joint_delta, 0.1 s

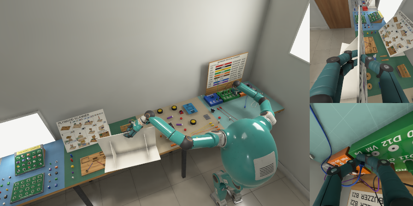R joints 75 60 -30 82 40 -100 -36, 649 -427 877, 30 -40 -86, 56 81 -18, 0, tips 0 -9 144, 12 -3 142, -12 14 147. L joints 81 135 -53 72 -103 73 -40, 288 850 1216, 15 77 -62, 98 -18 2, 0, tips 0 5 145, 12 -11 145, -12 -7 145. Torso joints 397. Base. Camera -685 892 2305, 72 -21 -66, -35 -93 -8

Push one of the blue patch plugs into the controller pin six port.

R502500500499501498498501t500498500i500504500m500502500 L500500501500500501500500t500474483i500522489m500527483 B500500500
